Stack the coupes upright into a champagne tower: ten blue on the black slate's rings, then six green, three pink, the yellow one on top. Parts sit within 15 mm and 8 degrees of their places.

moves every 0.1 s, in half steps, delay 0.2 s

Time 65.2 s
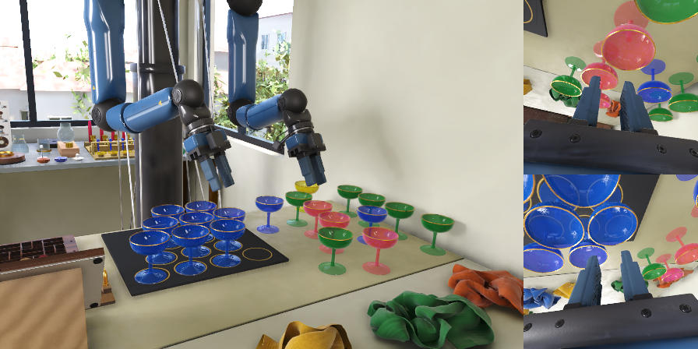C514 R483568482540588474568491573028e396535543 L542570507530585457576505564028e486535602

R541512552506488502500 L571506509493464502500
R544510551507488500500 L570506508493464500500
R544510551507488500500 L570506508493464500500
R541510552507488500500 L568504509493464500500
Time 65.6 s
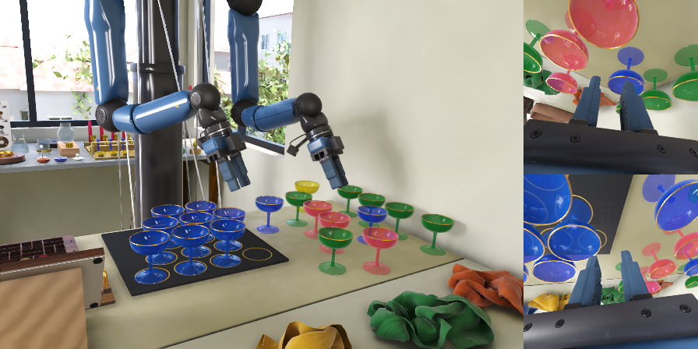C514 R493571494541589482561488578028e399535541 L558571509540584462556510582028e489534597

R540510550508488499500 L567504508491466498500
R534510544508490499500 L557506508491472498500
R529506535506492499500 L545504507493478500500
R519504522503494500500 L529502505496484499500
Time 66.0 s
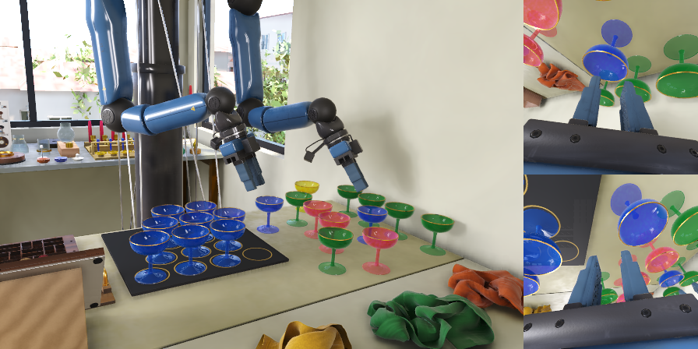C514 R502573505542590491554484583028e403534540 L573573511549581469533516593028e494533592

R510502513503496500500 L516500502497490500500
L506500502
hold
R499500502
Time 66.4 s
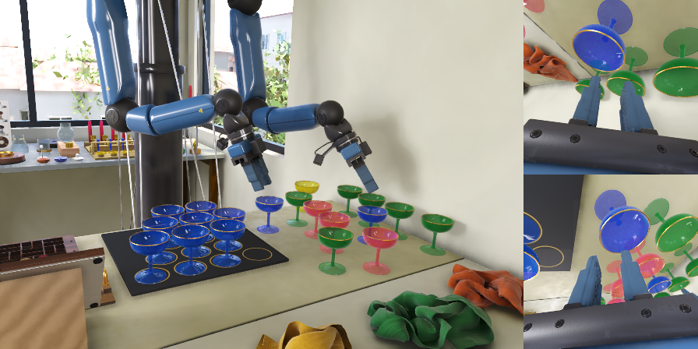C514 R505574509542590494551481584028e406534539 L579574511552581472522519596028e497533589

hold
hold
hold
R504512498
R506528495
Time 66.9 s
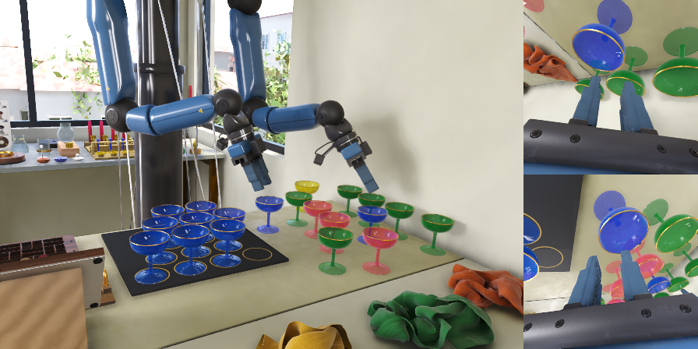C514 R505574510542590495551481584028e406534539 L579574512552581472523519596028e497533589

R506540495
R505546496
R501542498
R500532500500498500472
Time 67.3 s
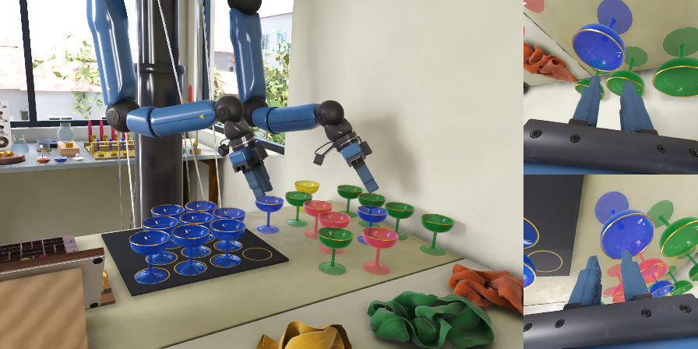C514 R506580509542590495551481584028e407534539 L579574512552581472523519596028e497533589

R500518500
R500508500
hold
hold
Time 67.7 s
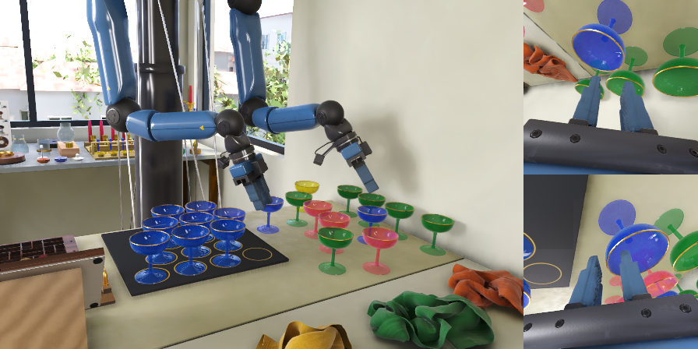C514 R507587509542590495550481585019e407534539 L579574512552581472523519596028e497533589

hold
hold
R500490500
R497478500
R483464502501504498500
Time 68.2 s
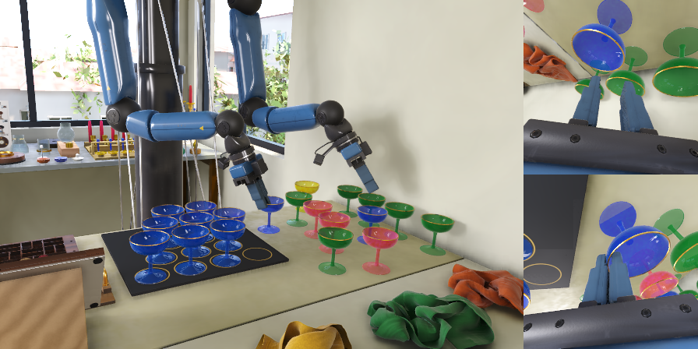C514 R507587509542590495550481584007e407534539 L579574512552581472523519596028e497533589

R462456504501508498500 L500498500
R436452504500510500500
R417454507500512500500
R406460508500514500500
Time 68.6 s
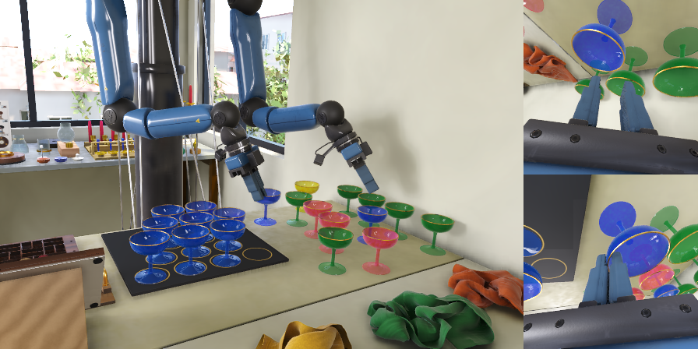C514 R503580509542590494552481583006e403534540 L579574511552581472523519596028e497533589

R401466508500516500500
R401476508500518500500
R400486506500518500500
R399498501500520500500
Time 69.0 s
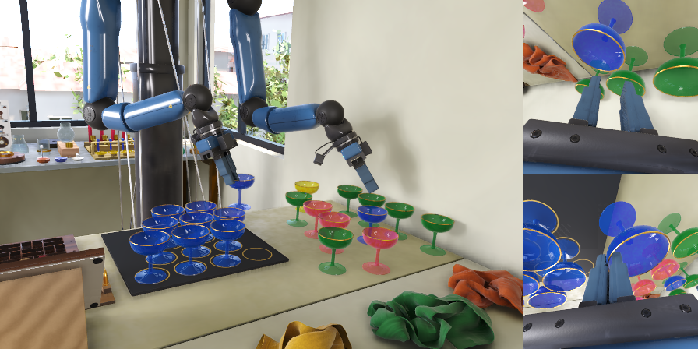C514 R483571510542590490561481577006e386534547 L579573511552581472523519596028e497533589

R396506494500522500500
R398512482500526500500
R405516473500528500500
R425520466500526500500
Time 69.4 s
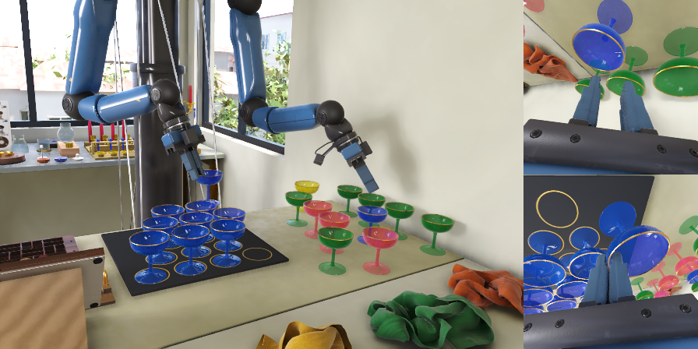C514 R460570511540590484572481567006e367528558 L579573511552581472523519596028e497533589

R448520466500522500500
R469516474499516502500
R484510485499510502500
R493504492
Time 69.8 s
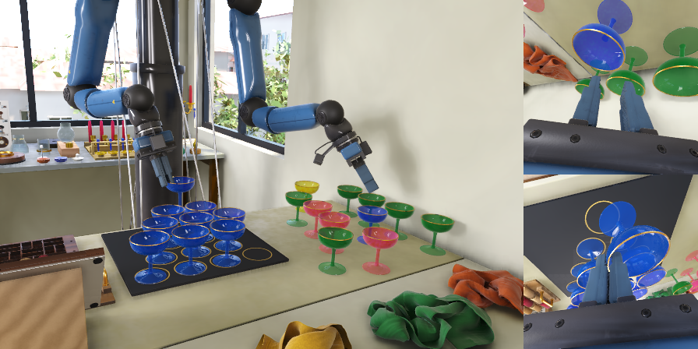C514 R443575504536590476583480552006e364523573 L579573512552581472523519596028e497533589

hold
hold
hold
R504506495 L506514499
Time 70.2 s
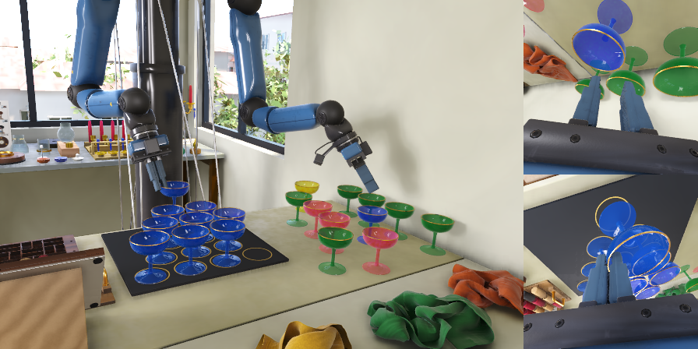C514 R441576502534590474586481548006e366523575 L579573511552581472523519596028e497533589

R504518491 L508528499
R504528491 L506542499
R505532494 L503548500
R502530497 L503542500
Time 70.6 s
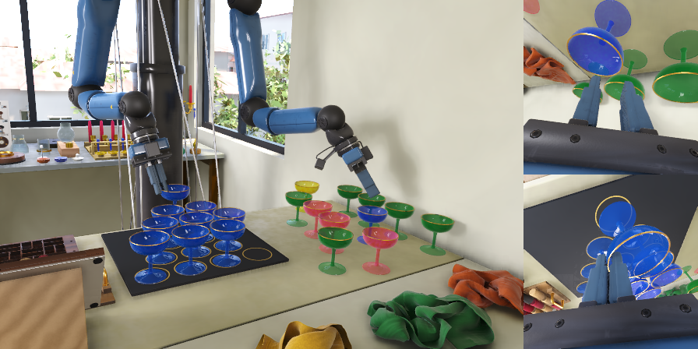C514 R442579500534590474586481548006e367524574 L580578511552581472523519596028e497533589

R500522500498500499522 L500530500498500499472
R499512502 L500518500
R499504502501500498500 L499508502
L500500500
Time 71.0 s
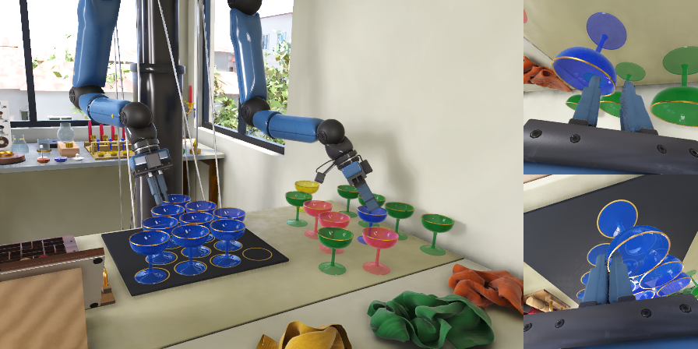C514 R442585500534590474586481548007e368524573 L580586511552580471523519595028e498532589

hold
hold
R500500500
hold
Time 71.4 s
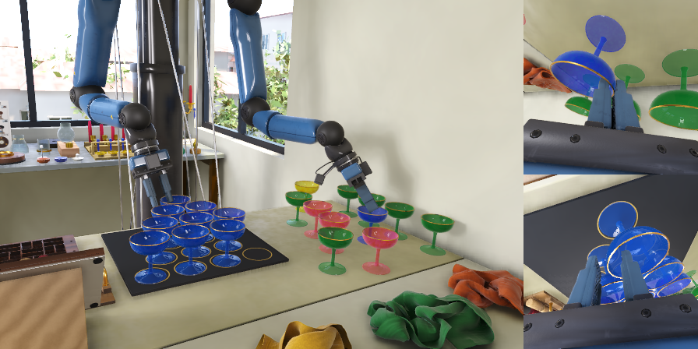C514 R442585500535590474586481548028e368524574 L580587511552580471523519595008e498532589

L500500500
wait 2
R500496500 L500490500
R500490500 L500476500
R500480500 L498456499
R500472500 L492438497500502500500
R504464498499500502500 L482418491500508500500
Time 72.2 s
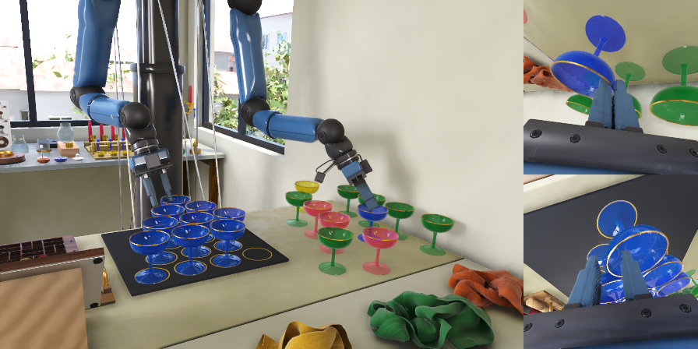C514 R442585500535590474586481548028e368524574 L580585511552580471523519595007e498533589

R510458497496498502500 L471408483500514500500
R521460496494494501500 L452418474500522500500
R529464492494490501500 L435434463500530500500
R533468490493488502500 L424456457500534500500
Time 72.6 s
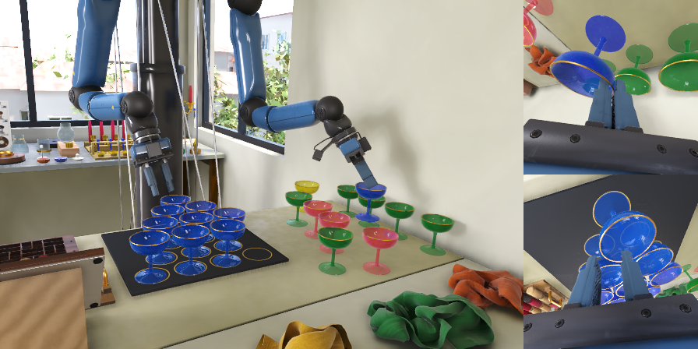C514 R443577499534590473585482549028e367524572 L576568509550581469528519594007e497533589

R537470488490488503500 L420474457500536500500
R540474490490488503500 L417488454500538500500
R540474490492488501500 L416496451498538499500
R540478488492488501500 L416506451497536500500
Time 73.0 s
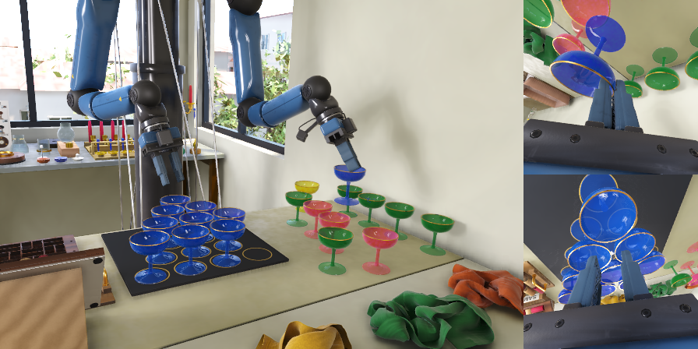C514 R450570497535589471581486557028e369527565 L560558501541581458551518584007e494533590

R540482488490486500500 L416518451499536502500
R540484490490486500500 L415530450500536500500
R540486490490486500500 L415538450500536500500
R541486489490488500500 L415548453499536502500
